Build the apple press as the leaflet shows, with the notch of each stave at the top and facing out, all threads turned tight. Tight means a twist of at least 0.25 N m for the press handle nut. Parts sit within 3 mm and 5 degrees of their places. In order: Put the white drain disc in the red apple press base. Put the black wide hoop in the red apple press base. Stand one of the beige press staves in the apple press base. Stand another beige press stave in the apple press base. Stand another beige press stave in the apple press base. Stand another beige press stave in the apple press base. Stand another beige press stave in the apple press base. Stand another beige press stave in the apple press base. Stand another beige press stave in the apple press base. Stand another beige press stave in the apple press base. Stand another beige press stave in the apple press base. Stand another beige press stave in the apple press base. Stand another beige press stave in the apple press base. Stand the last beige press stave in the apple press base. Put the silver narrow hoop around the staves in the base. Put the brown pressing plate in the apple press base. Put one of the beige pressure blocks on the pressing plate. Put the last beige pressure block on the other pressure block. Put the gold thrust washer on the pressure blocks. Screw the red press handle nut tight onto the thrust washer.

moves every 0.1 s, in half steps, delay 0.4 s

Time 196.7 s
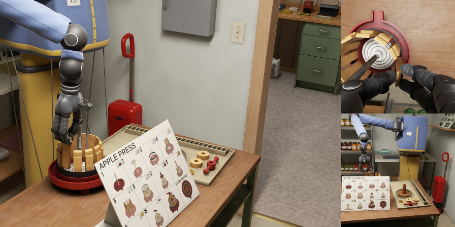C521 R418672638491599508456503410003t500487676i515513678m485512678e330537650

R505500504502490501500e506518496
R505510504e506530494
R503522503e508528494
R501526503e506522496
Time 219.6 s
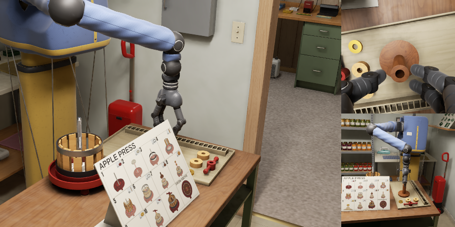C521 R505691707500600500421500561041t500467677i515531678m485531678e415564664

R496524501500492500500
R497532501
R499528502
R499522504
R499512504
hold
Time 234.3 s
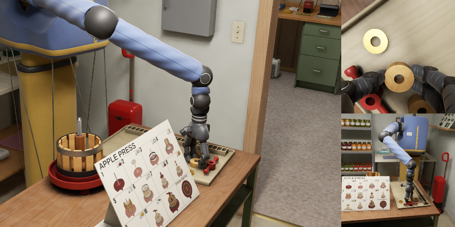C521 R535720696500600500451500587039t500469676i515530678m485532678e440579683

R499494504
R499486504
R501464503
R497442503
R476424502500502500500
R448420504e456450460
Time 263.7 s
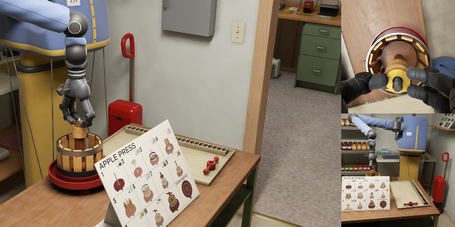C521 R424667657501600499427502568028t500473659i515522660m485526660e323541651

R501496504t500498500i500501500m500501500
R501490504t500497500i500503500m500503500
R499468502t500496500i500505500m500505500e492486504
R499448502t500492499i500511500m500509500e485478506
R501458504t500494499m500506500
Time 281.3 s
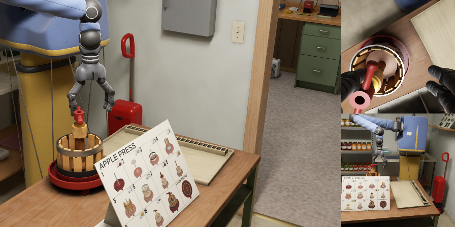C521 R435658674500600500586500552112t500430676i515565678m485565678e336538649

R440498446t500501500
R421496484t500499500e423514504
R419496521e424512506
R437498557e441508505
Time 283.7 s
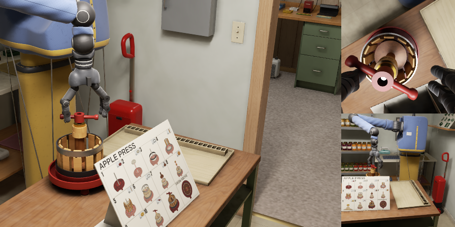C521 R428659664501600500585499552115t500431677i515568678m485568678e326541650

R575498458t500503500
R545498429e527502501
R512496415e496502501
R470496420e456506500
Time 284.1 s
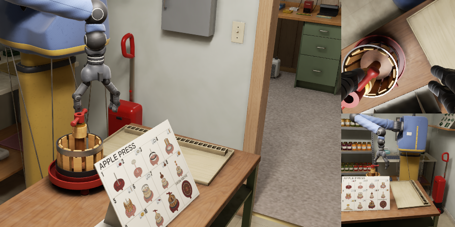C521 R439660677500600500585500552117t500428676i515568678m485568678e342537649

R437498437e430512500
R415498471
R413498509498500499500
R425498548t500498500
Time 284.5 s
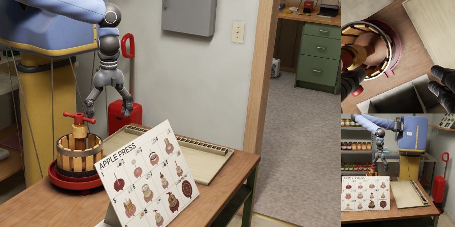C521 R449660666499600501586500552114t500431677i515568678m485568678e349537649

R449498576e463510504
R488498591t500498500e506498500
R526500591e550494496
R563500570e582492494
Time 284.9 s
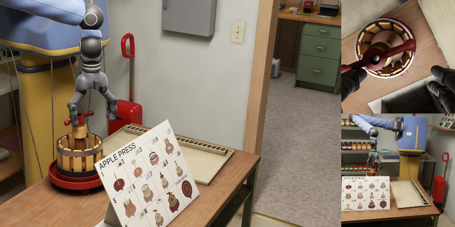C521 R435660656500600501585499552113t500432677i515568678m485568678e332539650

R582498538e590488497
R588498496t500502500
R577498460
R547498429
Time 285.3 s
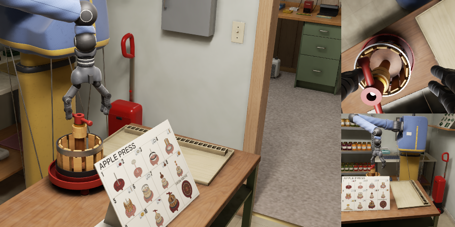C521 R430660673500600500585500552116t500429677i515568678m485568678e332539650

R514498414t500502500e496506499
R472496419e460504499
R441496436e430506500
R425498466t500499500
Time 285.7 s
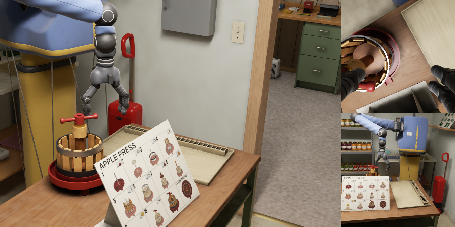C521 R447661673499600500586500552116t500430676i515568678m485568678e349537649

R426498494t500498500
R442498514
R461498523t500498500
R480498516
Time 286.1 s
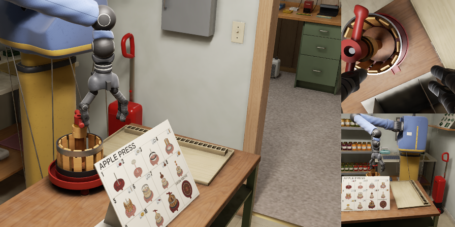C521 R444661657500600501586500552113t500433677i515568678m485568678e342538649

Rt500498500
Rt500499500
hold
R498496506t500501500
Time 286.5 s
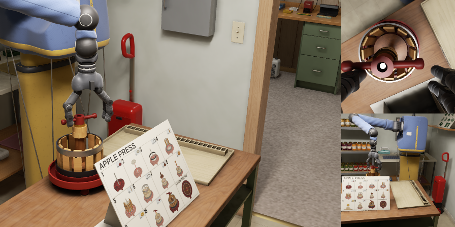C521 R432661657501600500585499552114t500431677i515568678m485568678e330540650

R492496512
R488496517
R490496516
hold
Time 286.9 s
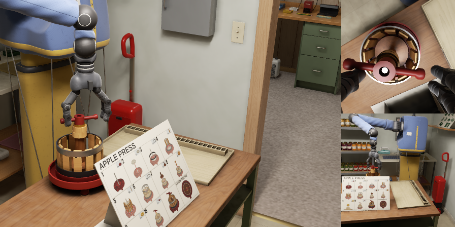C521 R431661658500600500585500552115t500430677i515568678m485568678e329540650

hold
hold
R496498513
R490498524e491498501
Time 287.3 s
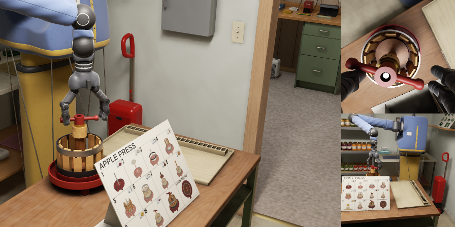C521 R429661660500600500586500552114t500431677i515568678m485568678e327541650

R490496522
hold
hold
hold
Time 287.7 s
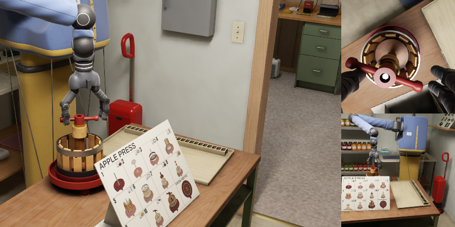C521 R429661660500600500585500552115t500431677i515568678m485568678e327541650

R497498514
R495498526
R496496524
hold
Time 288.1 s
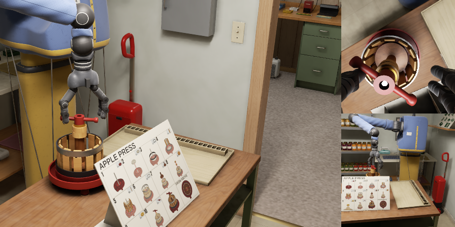C521 R428661663500600500585500552114t500431677i515568678m485568678e327540650

hold
hold
R501498515
R502498526
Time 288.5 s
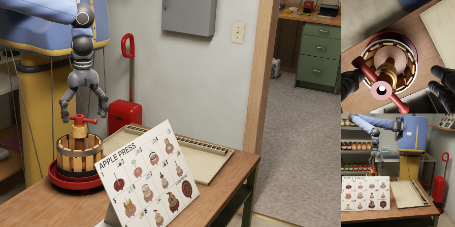C521 R427661666500600500585500552115t500431677i515568678m485568678e327540650

R502496524
hold
hold
hold
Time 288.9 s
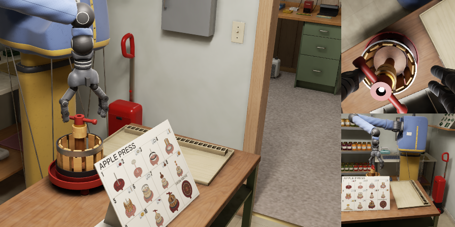C521 R427661667500600500586500552115t500430677i515568678m485568678e327540650

R504498514
R509498524
R508498522
hold
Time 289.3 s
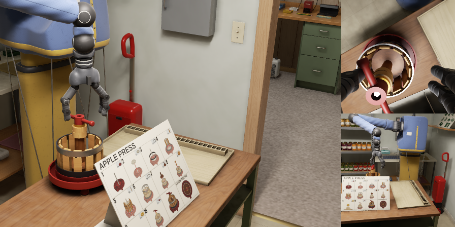C521 R428661669500600500585500552115t500430677i515568678m485568678e328540650

hold
hold
R508496513
R516496522
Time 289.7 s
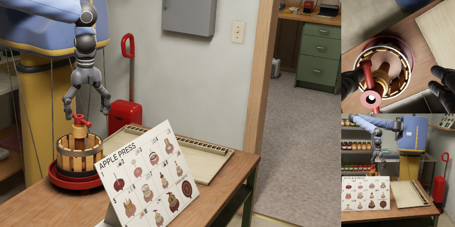C521 R429661672500600500585500552115t500430677i515568678m485568678e330540650

R513496519
R505496510
hold
hold
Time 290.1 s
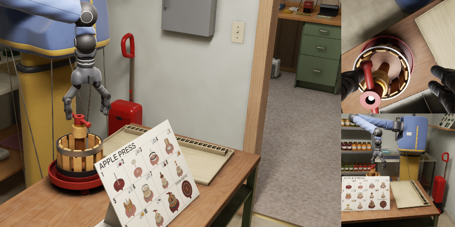C521 R429661673500600500586500552115t500430677i515568678m485568678e330540650

R511496510t500502500
R520496517e522492499
R518496517
hold
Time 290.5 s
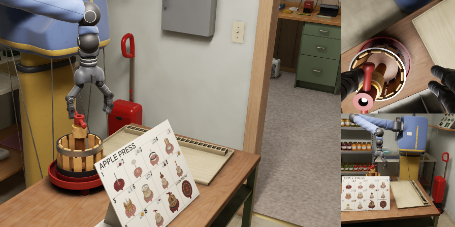C521 R431661675500600500586500552115t500430677i515568678m485568678e332540650

Rt500505501
hold
R503498503t500506501
R515498507t500506501
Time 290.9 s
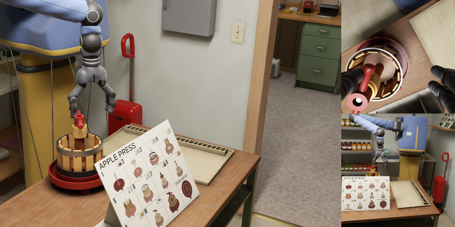C521 R433661676500600500586500552117t500428676i515568678m485568678e336538649

R521498511
R520496511t500507501
Rt500509501
Rt500512501
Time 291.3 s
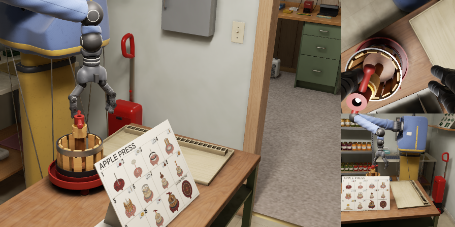C521 R433661676500600500586500552117t500428676i515568678m485568678e336538649

Rt500513501
Rt500513501
R511496506t500514501
R515496507t500514501
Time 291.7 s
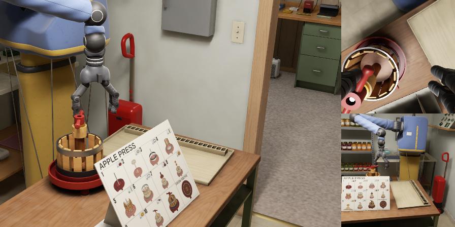C521 R436661677499600500586500551120t500425676i515568678m485568678e339538649

Rt500515501
Rt500516502
Rt500518502
Rt500519502
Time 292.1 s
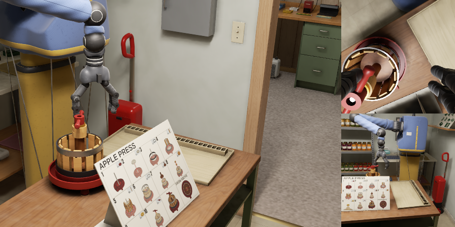C521 R436661677500600500586500551119t500426676i515568678m485568678e339538649

R505496504t500515502i500504500m500505500
R492496499t500505504i500513500m500513500
R477490492t500497505i500520500m500519500
R479458493t500492504i500513501m500513501
R487424502t500487500i500509500m500510500e463470509
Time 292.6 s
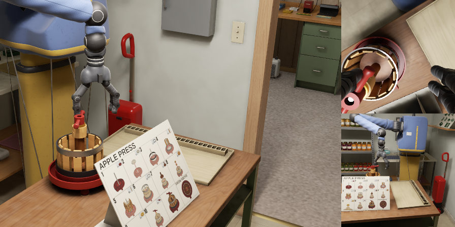C521 R436661678499600500586500551119t500426676i515568678m485568678e340538649

R489402521t500485497
R485402539t500488496e479460512
R481420557e482444515
R479442563e490446516
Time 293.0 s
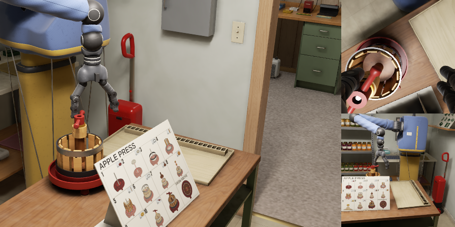C521 R433658676500600500586500552140t500424681i515587678m485586678e335538650

R485468544
hold
hold
hold
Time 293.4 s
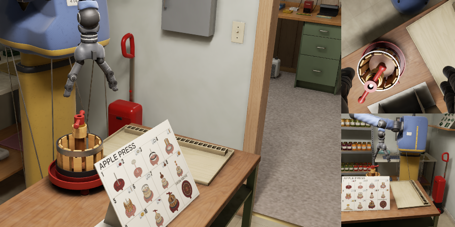C521 R430640683501600500586499552152t500409677i515590678m485591678e330527653

hold
hold
hold
hold
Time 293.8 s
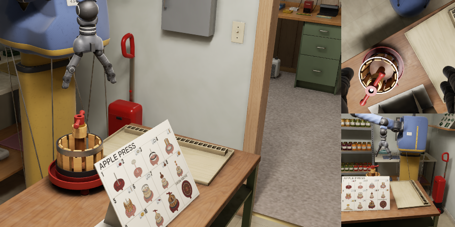C521 R428636688500600500586500552152t500408677i515590678m485591678e330523654

hold
hold
hold
hold
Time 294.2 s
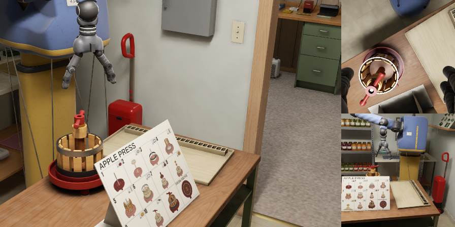C521 R428636688500600500586500552152t500408677i515590678m485591678e330523654

hold
hold
hold
hold
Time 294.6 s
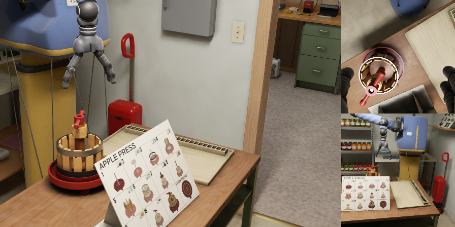C521 R428636688500600500586500552152t500408677i515590678m485591678e330523654

hold
hold
hold
hold
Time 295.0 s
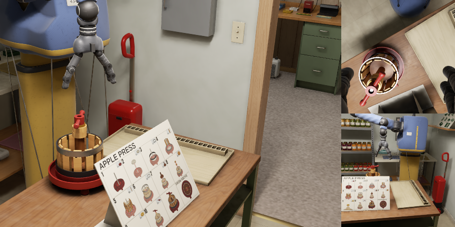C521 R428636688500600500586500552152t500408677i515590678m485591678e330523654

done
